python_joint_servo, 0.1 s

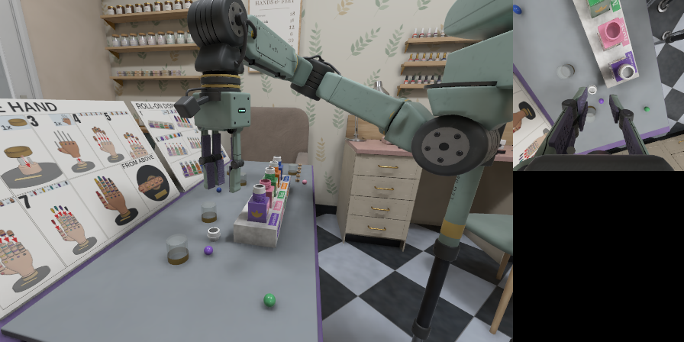R joints 41 111 -76 109 -65 95 4, 639 136 132, -1 0 -100, -93 37 1, 37. Torso joints 557. Base. Camera 497 505 263, 21 -94 -28, -97 -22 1
arm.servo_j([0.715, 1.933, -1.332, 1.909, -1.142, 1.666, 0.067])
arm.gripper.move(0.037)
torso.move(0.557)
base.move(0.000, 0.000, 0.000)

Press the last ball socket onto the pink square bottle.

arm.servo_j([0.685, 1.905, -1.419, 1.901, -1.205, 1.596, 0.168])
